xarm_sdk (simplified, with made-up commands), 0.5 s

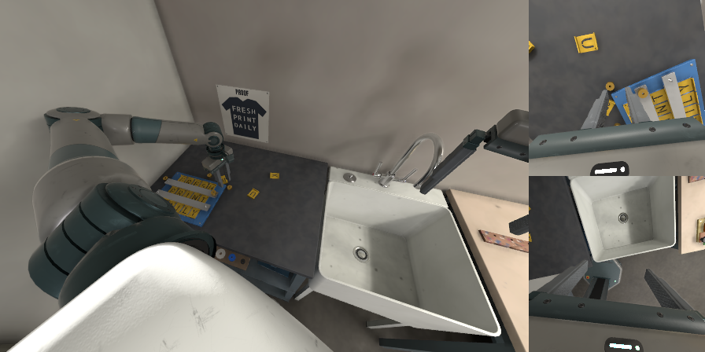R 504 -138 416, 0 0 -100, 0 -100 0, 128. L 409 529 75, 0 0 -100, -100 -8 0, 38. Base. Head 39 48. Camera 116 51 705, 52 42 -75, 63 -78 0
right.set_servo_cartesian([503.7, -138.2, 416.1, 180.0, 0.1, 0.0])
right.set_gripper_position(850)
left.set_servo_cartesian([408.9, 528.6, 75.1, -179.9, 0.0, -85.4])
left.set_gripper_position(251)
base.move(0.0, 0.0, 0.0)
head.move(39.0, 48.1)

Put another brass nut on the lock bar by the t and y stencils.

right.set_servo_cartesian([503.9, -137.9, 416.0, 180.0, 0.1, 0.0])
left.set_servo_cartesian([427.0, 525.4, 62.6, -179.7, 0.0, -54.7])
